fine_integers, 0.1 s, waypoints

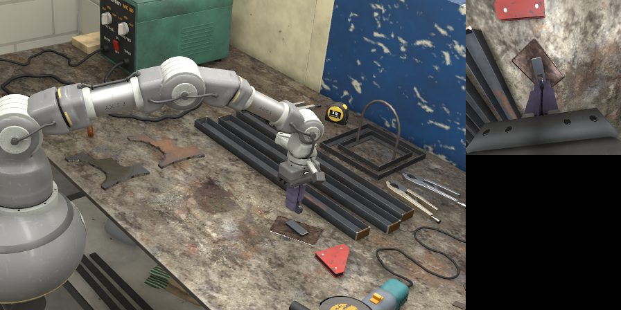R 631 -282 74, -1 1 -100, -100 5 1, 7. Camera -539 -1340 1109, 58 64 -50, 77 -63 8
63136,-28246,7445,21599,-22786,-192,679

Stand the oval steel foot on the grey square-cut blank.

63732,-30336,6894,21604,-22766,-32,0
